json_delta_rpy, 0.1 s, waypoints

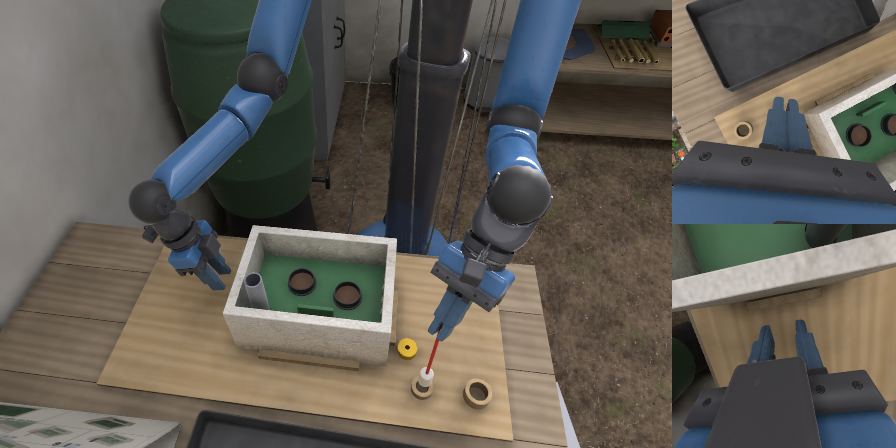R 591 -244 98, -7 30 -95, 97 24 0, 28. L 625 197 250, 51 -20 -84, -37 -93 -1, 4. Base. Camera 968 183 850, -60 -26 -76, -38 93 -2

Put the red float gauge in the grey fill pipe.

{"right": {"position": {"x": -0.5, "y": -0.6, "z": -0.1}, "rotation": {"roll": -0.1, "pitch": 0.1, "yaw": 0.6}}, "left": {"position": {"x": -1.7, "y": -22.3, "z": 90.0}, "rotation": {"roll": -0.3, "pitch": 0.1, "yaw": -5.9}, "grip": 0.06}, "base": {"forward": 0.0, "left": -0.2, "turn_left": 0.0}}
